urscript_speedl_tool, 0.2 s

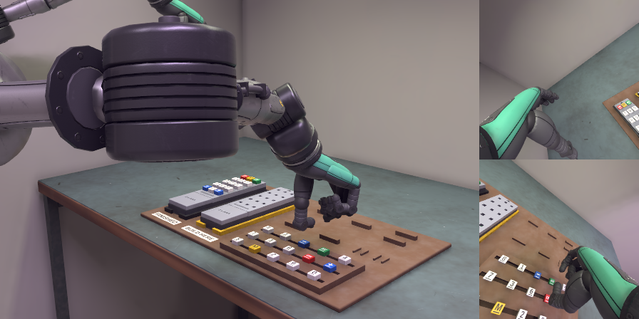R 121 318 765, 0 100 1, 81 0 58, 12, tips 17 27 105, 18 64 106, 6 44 73, -10 40 65, -21 39 59. L -108 98 1190, 0 100 0, -71 0 -70, 96, tips 15 12 123, 21 -106 124, 4 -106 125, -13 -107 122, -28 -104 102. Base. Camera 378, 0 26 96, 100 1 0

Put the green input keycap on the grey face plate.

speedl(in_tool([-0.037, 0.015, 0.076, 0.00, 0.00, -0.43]), a=5) # right
rq_move(217) # right
set_thumb([-0.002, -0.013, 0.004]) # right
set_index([-0.003, 0.023, 0.010]) # right
set_middle([0.000, 0.000, 0.006]) # right
set_ring([0.000, -0.005, 0.003]) # right
set_little([0.000, 0.000, 0.000]) # right
speedl(in_tool([0.000, 0.000, 0.000, 0.00, 0.00, 0.00]), a=5) # left
rq_move(0) # left
set_thumb([0.000, 0.000, 0.000]) # left
set_index([0.000, 0.000, 0.000]) # left
set_middle([0.000, 0.000, 0.000]) # left
set_ring([0.000, 0.000, 0.000]) # left
set_little([0.000, 0.000, 0.000]) # left
set_base([0.000, 0.000, 0.00])
